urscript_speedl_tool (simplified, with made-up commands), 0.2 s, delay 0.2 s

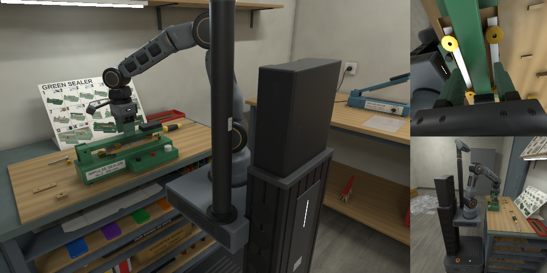R -289 324 832, 1 100 0, -65 0 76, 48. Base. Camera 467, -1 39 92, 100 2 0

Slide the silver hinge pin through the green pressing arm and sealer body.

speedl(in_tool([0.098, 0.132, -0.028, -0.01, -0.03, 0.00]), a=5)
rq_move(126)
set_base([0.000, 0.000, 0.00])
